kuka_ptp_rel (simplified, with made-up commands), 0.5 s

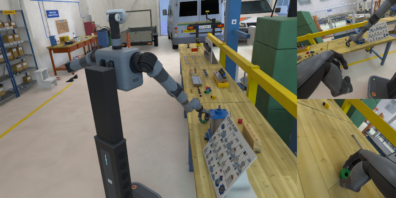R joints 37 20 -63 28 10 -27 85, 650 -301 22, 0 0 -100, 91 -42 0, 30, tips 17 23 123, 25 69 124, 6 71 124, -13 40 61. L joints -33 68 33 119 118 -84 -33, 332 381 393, -33 -28 -90, -64 77 0, 10, tips 18 -28 108, 26 -65 109, 6 -44 74, -13 -40 67. Torso joints 913. Base. Camera -863 -1082 933, 68 63 -38, 66 -75 -7

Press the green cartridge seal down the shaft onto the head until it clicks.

R: PTP_REL {A1 -1.64, A2 4.12, A3 1.78, A4 8.75, A5 -0.26, A6 -4.48, A7 -1.01}
R: GRIP(15.3)
R: SET_thumb({thumb_x 1.0, thumb_y 3.8, thumb_z -2.0})
R: SET_index({index_x 0.0, index_y -1.1, index_z -0.5})
R: SET_middle({middle_x 0.0, middle_y -2.1, middle_z -1.1})
R: SET_ring({ring_x -0.1, ring_y 0.5, ring_z -3.2})
